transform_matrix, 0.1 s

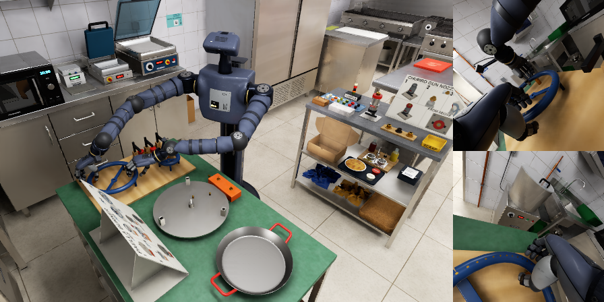R 734 -402 921, 0 0 -100, 57 -82 0, 38, tips 15 20 124, 21 73 125, 4 73 125, -12 74 122, -28 76 109. L 615 -231 923, 25 -37 -90, -51 74 -44, 38, tips 15 -21 124, 21 -73 125, 4 -73 125, -12 -74 122, -28 -76 109. Base. Camera 1436 545 1819, -76 -29 -59, -37 93 2
right matrix: 0.824 0.567 0.002 0.734 0.567 -0.824 0.003 -0.402 0.004 -0.001 -1.000 0.921; gripper: 0.038; thumb: 0.015 0.020 0.124; index: 0.021 0.073 0.125; middle: 0.004 0.073 0.125; ring: -0.012 0.074 0.122; little: -0.028 0.076 0.109
left matrix: -0.824 -0.509 0.250 0.615 -0.567 0.738 -0.366 -0.231 0.002 -0.443 -0.896 0.923; gripper: 0.038; thumb: 0.015 -0.021 0.124; index: 0.021 -0.073 0.125; middle: 0.004 -0.073 0.125; ring: -0.012 -0.074 0.122; little: -0.028 -0.076 0.109
base: 0.000 0.000 0.000

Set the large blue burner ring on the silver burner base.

right matrix: 0.824 0.567 0.002 0.735 0.567 -0.824 0.003 -0.402 0.003 -0.001 -1.000 0.921; gripper: 0.028; thumb: 0.015 0.025 0.124; index: 0.021 0.069 0.125; middle: 0.004 0.068 0.125; ring: -0.012 0.069 0.122; little: -0.028 0.071 0.109
left matrix: -0.824 -0.509 0.249 0.615 -0.567 0.738 -0.366 -0.231 0.002 -0.443 -0.897 0.923; gripper: 0.029; thumb: 0.015 -0.025 0.124; index: 0.021 -0.069 0.125; middle: 0.004 -0.068 0.125; ring: -0.012 -0.069 0.122; little: -0.028 -0.072 0.109
base: 0.000 0.000 0.001
